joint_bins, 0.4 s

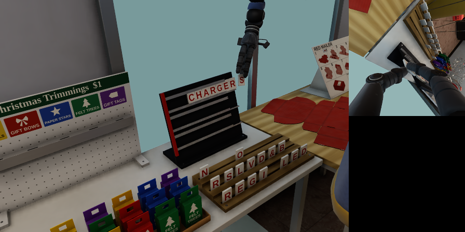R joints 98 61 -111 81 -72 39 -10, 756 -484 250, -13 53 -83, -49 70 53, 22, tips 0 -9 176, 15 8 176, -15 62 178. Torso joints 850. Camera 78 490 627, 69 -58 -43, -67 -74 -9

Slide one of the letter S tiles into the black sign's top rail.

123 127 137 138 135 120 149 12 128 128 128 128 128 128 128 128 128 128
